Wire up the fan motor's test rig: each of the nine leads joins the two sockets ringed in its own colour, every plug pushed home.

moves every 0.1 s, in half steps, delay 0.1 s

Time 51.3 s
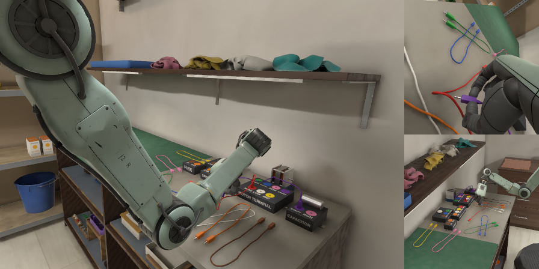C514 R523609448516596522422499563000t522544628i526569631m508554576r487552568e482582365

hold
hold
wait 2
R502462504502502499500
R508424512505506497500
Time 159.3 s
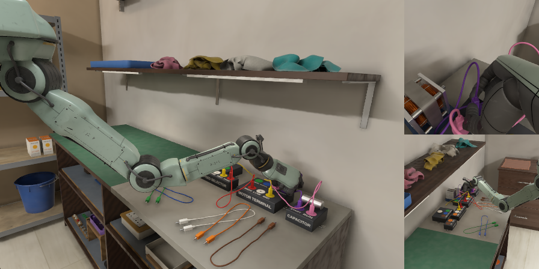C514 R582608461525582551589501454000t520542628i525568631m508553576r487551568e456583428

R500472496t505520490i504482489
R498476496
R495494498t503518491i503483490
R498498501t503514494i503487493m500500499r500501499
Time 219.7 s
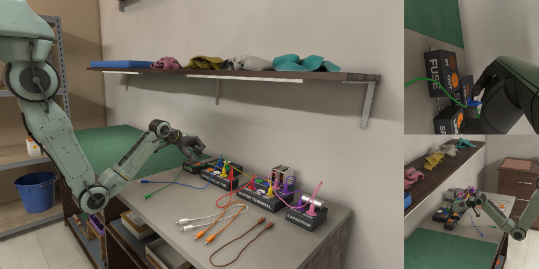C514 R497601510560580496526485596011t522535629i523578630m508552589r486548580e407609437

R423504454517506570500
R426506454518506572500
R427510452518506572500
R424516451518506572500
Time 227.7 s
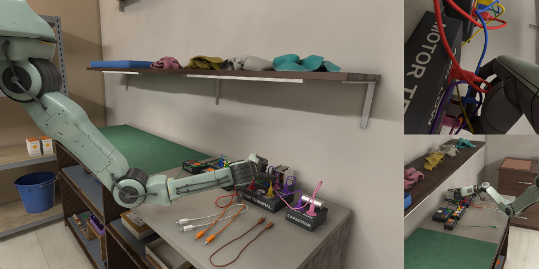C514 R570601475587535534469486594000t521541629i531565631m508554576r486552567e447592420

R500508500t502508497i495493496
R500508500
R501510502
R501510502t503509496
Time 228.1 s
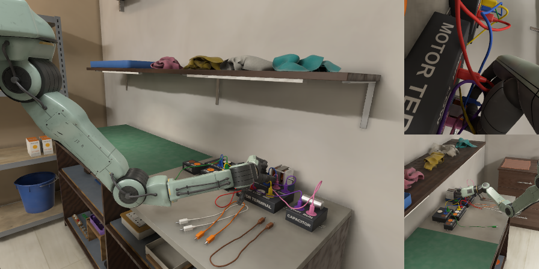C514 R570602475587535535468487594000t520541629i525566631m508554576r486552567e447592420

R498508501t503510496i502490495
Rt503512495i502489494
Rt504513494i503487493
Rt504514493i503486492
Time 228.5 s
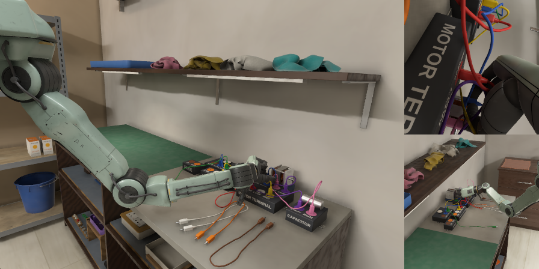C514 R570602475587535535468487594000t520542628i525566631m508554576r486552567e447592420

R500506500t504516493i502485491
R500496500
R501486502501500502500
R503486501504506509500t505514493i503486492
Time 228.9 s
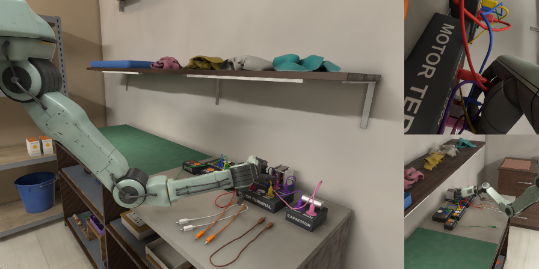C514 R570602475587535535468486594000t519542629i525566631m508554576r486552567e447592420

R505492497508514516500t504509496i502490495
R505496497508518521500t504507497i502492496
R506498499509518522500
R508498498509516522500
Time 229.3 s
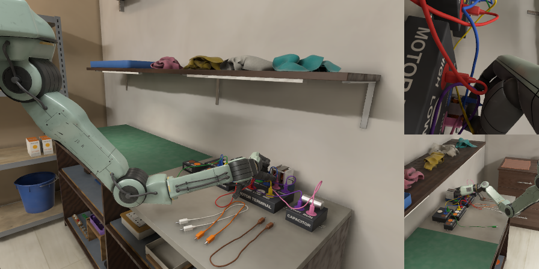C514 R571600474585545528480478595000t521541629i525566632m508554576r486552567e447592421

R507498496508516521500t502508497
R505498497508516521500
R505498497508516521500
R505498497506510513500
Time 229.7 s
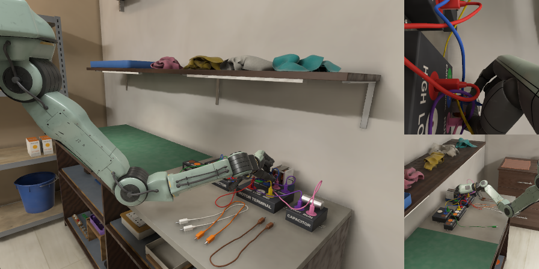C514 R572601473579557522496469595000t521541629i526566632m508554576r486552567e448591422

R502500499
hold
hold
R496500502496494491500
R495500503494488483500
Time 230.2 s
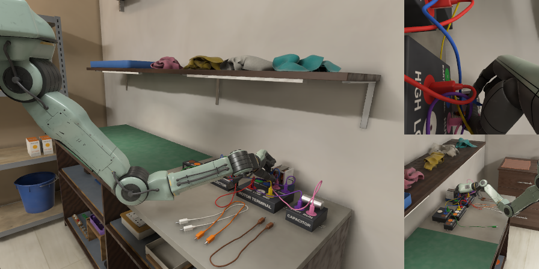C514 R573601473578560520500467595000t521541629i526566632m508554576r486552567e448591423

R494502501492484479500
R495502503491482478500
R493502504490480476500
R493502504490480476500
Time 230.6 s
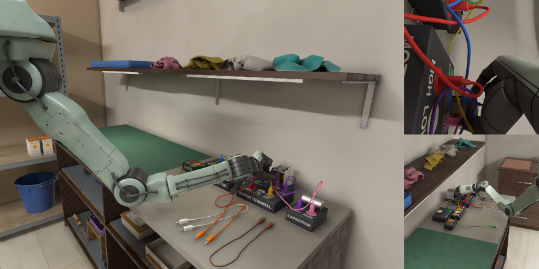C514 R572601474583549526485474595000t521541629i526566632m508554576r486552567e447592422

R492504502492484479500i501491495
R494504501494486483500i500492496
R498506501497492490500
R500506500
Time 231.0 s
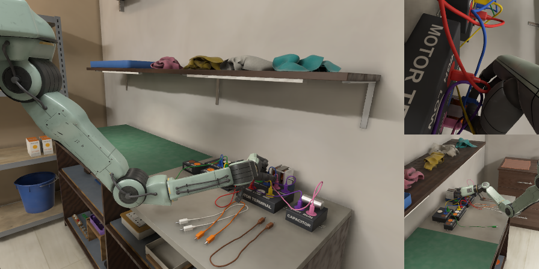C514 R570601475586537534469484594000t521541629i525566632m508554576r486552567e447592420

R498506501500498500500i502492495
R498508501
R500508500500500500500
R500510500
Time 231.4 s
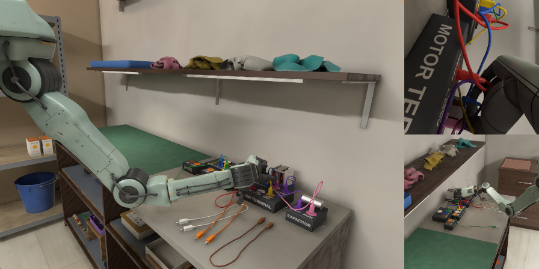C514 R570602475586536536467485593000t521541629i525566632m508554576r486552567e448591420

Rt502509496i501491495
Rt503510496i502490494
Rt503512495i502488493
Rt503513494i502487492
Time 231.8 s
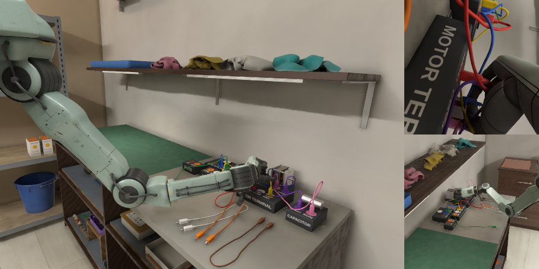C514 R570603475586536536468485593000t520542628i525566632m508554576r486552567e447592420

R500504500t504517492i502483490m500500501r500500501
R500510500500500500500t505525486i505477484
R500518500498500501500t506527484i506475481
R499522498i506474481
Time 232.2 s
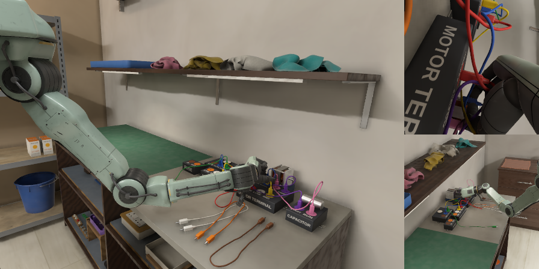C514 R570603475586536536468485593000t520542628i525566631m508554576r486552567e447591420

R499526498m500500499
R499528498
R498532496
R499536498
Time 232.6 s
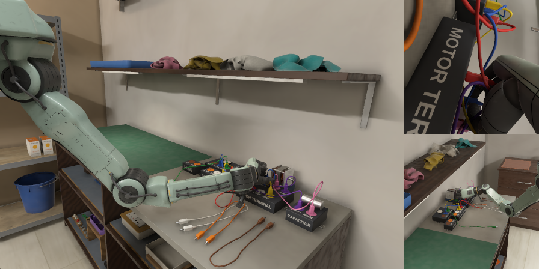C514 R570605475586536536467486593000t518543628i524567632m508554576r486552568e448591420

R499540498
hold
hold
hold
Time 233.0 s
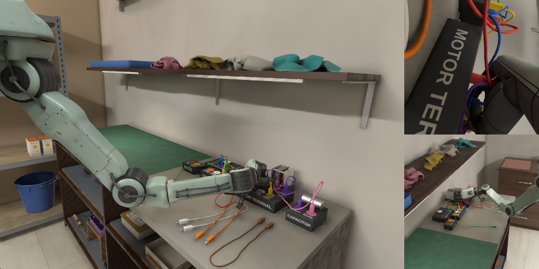C514 R570606475586536536467486593000t515544627i524567632m508554576r486552568e448591420

R499518498t510523487i506475482m500500501
R500504500t508515494i503485490m500499506r500498505
R500502500t507501500i501500497m500501509r500499507
Rt506496501i499506498m500499511r501497510
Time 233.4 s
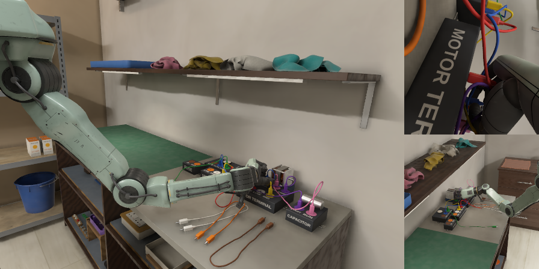C514 R570605475586537535468486594000t517544628i526567632m508553579r486551570e448592420

Rt505495501i497506498m500499509r501498508
Rt504495501i498505499
R498500501i499502500r500500502
R500498500501500502500t502498501
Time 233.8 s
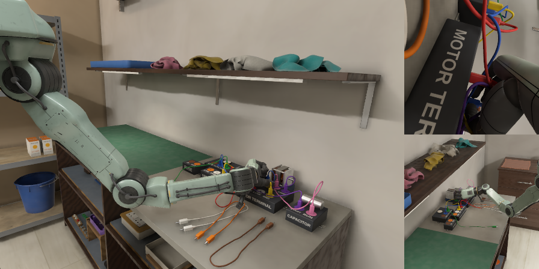C514 R570606475586537535468486594005t522539629i524574630m508552589r487548580e447592420

R501494502496500511500
R503490501491500522500i500499500
R504486500488500526500
R504486500488502526500
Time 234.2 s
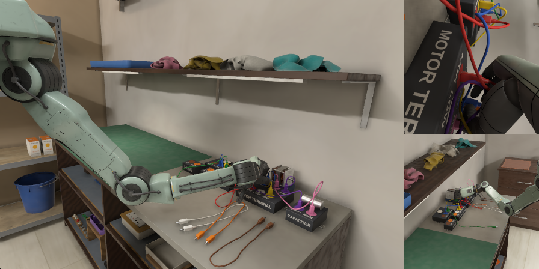C514 R570605475581548534469486594006t524538629i524574630m508552590r487549580e450590420

R504486498489502528500t499500499
R504488498489500528500t499501499
R504488500487500529500
R504488503487500529500t499501500
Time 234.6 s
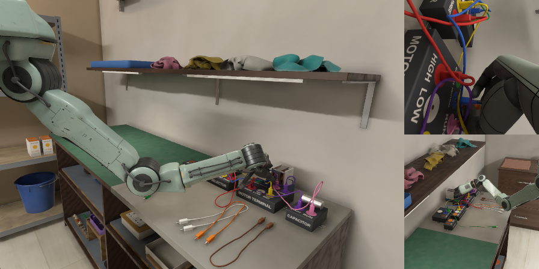C514 R570603474569566528472488595005t523538629i524573630m508552590r487549580e457583422

R504488503489500528500
R503488501490500525500
R502492499494500514500
hold
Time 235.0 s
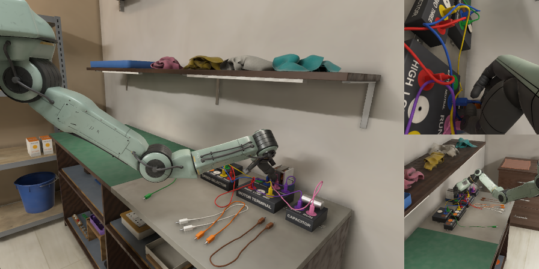C514 R570601474556580523474491596005t523539629i524573630m508552590r487549580e466572424

R500500500498500501500
Rt500501500i500499500
Rt500504500i501496500
hold
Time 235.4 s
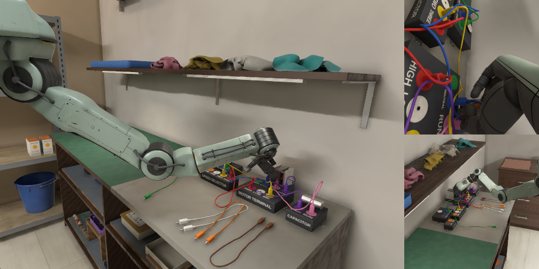C514 R570601474555581522474492596004t523540629i524573630m508552590r487549580e467570424

Rt499504500i500496500
Rt500502499i500498499m500500499
Rt501510495i502491495m500500497r500500497
Rt500501500i500499500m499500500r499500500
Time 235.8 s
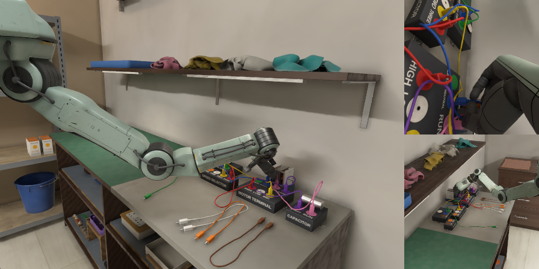C514 R570601474555581522474492596000t522544628i525569630m508552589r487549580e467570424

Rt500504499i500496499m499500500r500500499
R498502501t501508497i501492497m500500496r500500497
R498508501t501507497i501493497m500500496
R500516500t500502499i500497499m500500496r500500496
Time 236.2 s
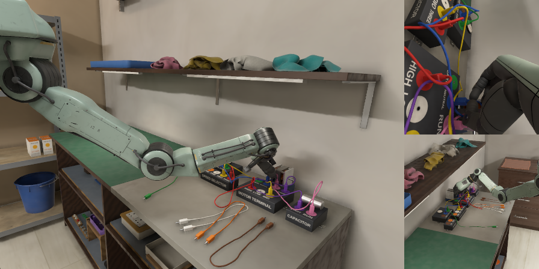C514 R570601474555581522474491596000t523547628i525566629m508552586r487549577e467571424

R500524500t500499501i500500501m500500496r500500497
R497528499r500500497
R497532499m500500498r500501498
R499538498m500500502r500501501
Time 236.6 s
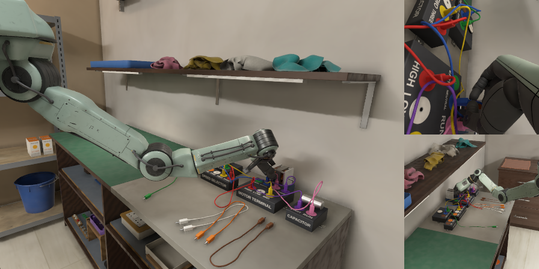C514 R570602474555580522474491596000t522546628i525566629m508553582r487549573e466571424

R500542500499500503500m500500503r500500503
R500542500t501501500i500498501m500500502r500500502
R499544498t501503499i500497500m500500499r500500499
R499548498t502505498i501495499m500500496r500500497
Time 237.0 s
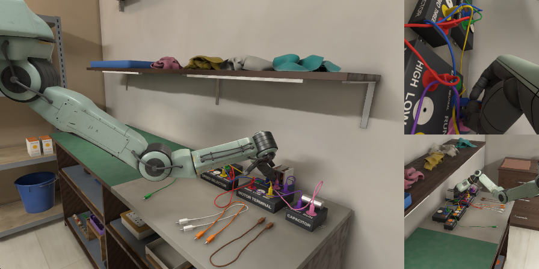C514 R570603474556580523474491596000t521546627i525567628m508552584r487549575e466571424

Rt502506498i501494499r500500497
Rt502508497i501491498m500500496r500501497
Rt503511496i502489497m500500497r500501497
Ri502488496m500501497r500501497
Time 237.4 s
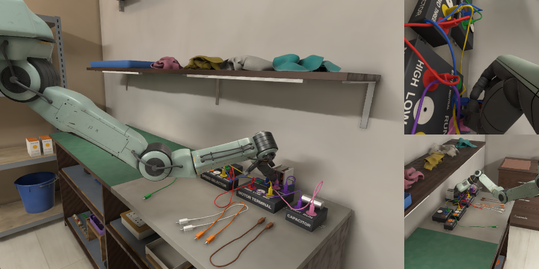C514 R570603474556580523474491596000t521546627i525567628m508552579r487550571e466571424

R497544499
R497524499t502507497i501491498m500500502r500500501
R500506500t501501500i500498501m500500507r500499506
R500502500t501497501i500502502m500499507r500497509
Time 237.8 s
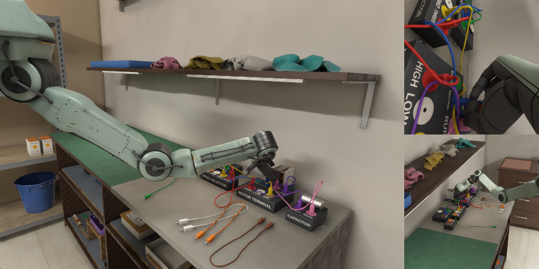C514 R570603474555581522474491596000t521546628i525567629m508553578r487550569e466571424

R499498498t501496501i499504502r500498508
R488476490t501492501i499508502m500500503r500499506
R475454481t500488501i498510501m500500503
R465450470503504496500t500492500i499507500
